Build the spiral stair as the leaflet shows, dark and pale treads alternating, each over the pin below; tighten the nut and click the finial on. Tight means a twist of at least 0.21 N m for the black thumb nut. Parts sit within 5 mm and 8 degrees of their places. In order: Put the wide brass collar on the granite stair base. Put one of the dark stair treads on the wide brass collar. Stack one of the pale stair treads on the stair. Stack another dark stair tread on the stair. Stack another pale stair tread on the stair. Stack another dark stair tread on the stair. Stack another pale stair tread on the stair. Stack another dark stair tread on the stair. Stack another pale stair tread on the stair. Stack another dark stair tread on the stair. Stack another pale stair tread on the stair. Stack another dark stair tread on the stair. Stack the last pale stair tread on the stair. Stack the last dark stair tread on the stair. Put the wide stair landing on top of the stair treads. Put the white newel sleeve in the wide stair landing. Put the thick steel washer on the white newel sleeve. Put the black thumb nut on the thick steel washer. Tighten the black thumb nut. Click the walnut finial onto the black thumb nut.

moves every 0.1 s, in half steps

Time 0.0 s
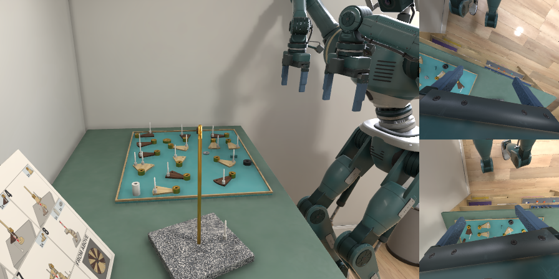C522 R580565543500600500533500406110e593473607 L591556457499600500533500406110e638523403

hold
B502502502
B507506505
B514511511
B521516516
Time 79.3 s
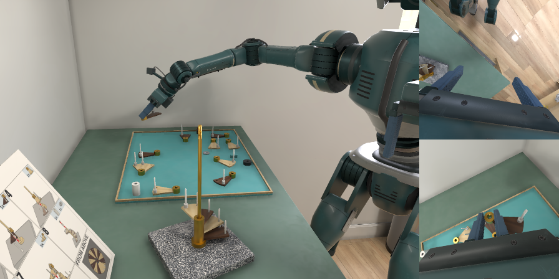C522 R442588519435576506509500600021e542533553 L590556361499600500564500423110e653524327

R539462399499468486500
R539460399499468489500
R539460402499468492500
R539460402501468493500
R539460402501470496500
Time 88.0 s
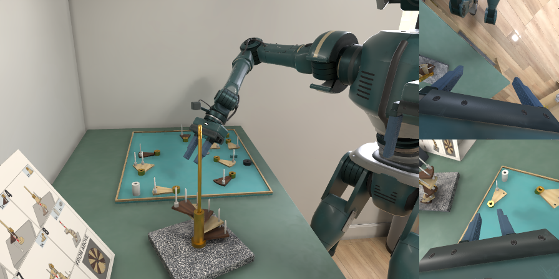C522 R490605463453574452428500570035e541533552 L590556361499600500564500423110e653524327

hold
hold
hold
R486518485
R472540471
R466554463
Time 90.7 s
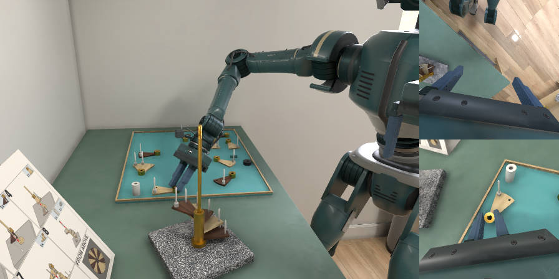C522 R478622452453574452428500570022e528542537 L590556361499600500564500423110e653523327

R500468500
R501432498
R503408490499500502500
R507398477496502505500
R509396462492504509500
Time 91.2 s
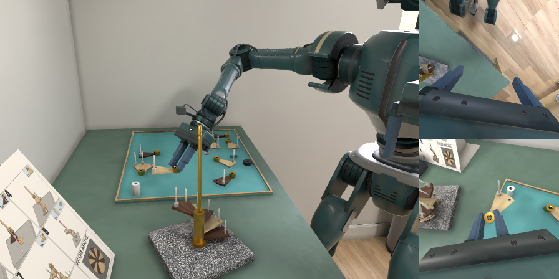C522 R479601448451572451429500571022e531537542 L590556361499600500564500423110e653523327

R510398451488504511500
R511400444488506511500
R511402444491508511500
R513404445495510506500e472486465
R513404445497512503500e465480454
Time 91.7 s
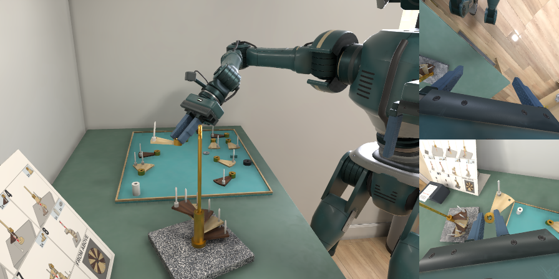C522 R483574434441563450435500576022e527535537 L590556361499600500564500423110e653523327

R513406448501514498500e460478439
R513408448504516493500e460474426
R513410442506518490500e459462412
R514416438508518488500e462460396
R520428428508518488500e470456387
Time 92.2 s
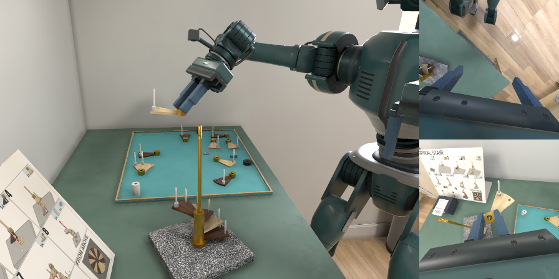C522 R486550418440571463448501585022e516526515 L590556361499600500564500423110e653524327

R523446415506516490500
R524466405505512494500
R524482402503508497500
R520494412500506500500
R516502432
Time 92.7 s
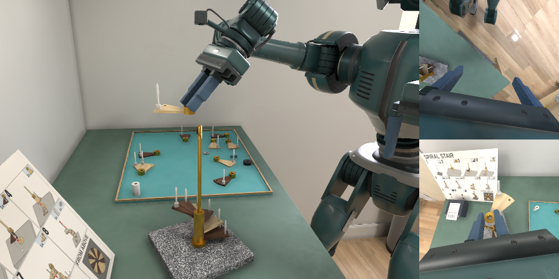C522 R492544393440574471456500590022e514518484 L590556361499600500564500423110e653524327

R510504464
hold
hold
R499498502500502500500
hold
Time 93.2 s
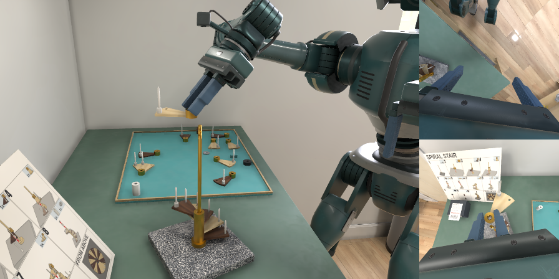C522 R493544390440574471457500590022e515518479 L590556361499600500564500423110e653524327

hold
R510502503
R519506506499502502500
R519508506
R515510505
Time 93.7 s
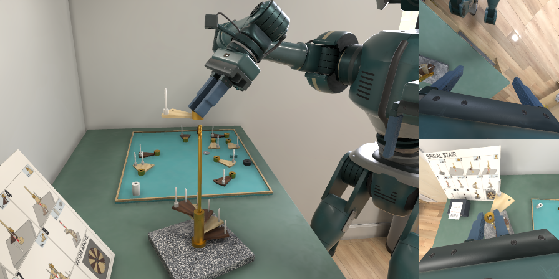C522 R497545391439574471458500591022e515518479 L590556361499600500564500423110e653524327

R507512504
R502512501
R500510500
R500508500
R500510500
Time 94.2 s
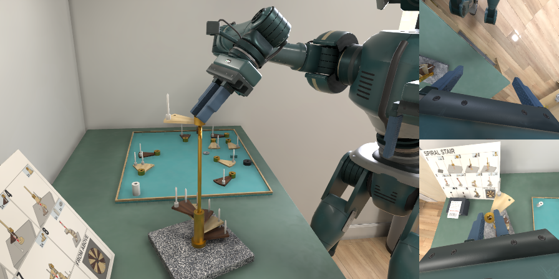C522 R497548392439574471458500591022e515520479 L590556361499600500564500423110e653524327

R500512500
R500514500
R500518500
R500526500
R500536500
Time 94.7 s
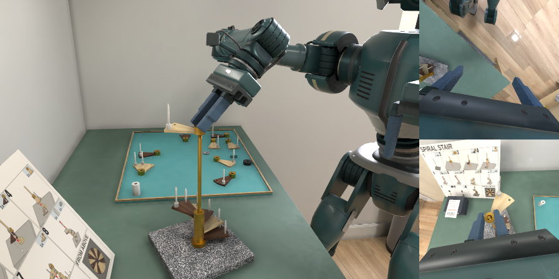C522 R497554392439574471458500591022e514522480 L590556361499600500564500423110e653524327

R500550500
R500562500e497522503
R500576500
R500580500
R499582502
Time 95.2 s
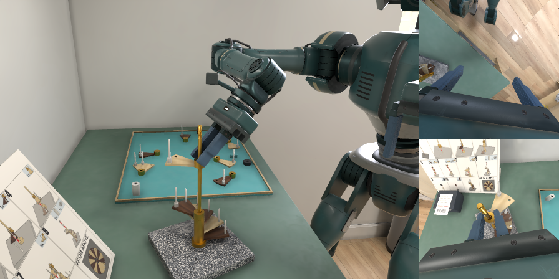C522 R497573392439574472458500591022e514530480 L590556361499600500564500423110e653524327

R499576502
R497564500
R497552500
R499538502
R499528502499502502500
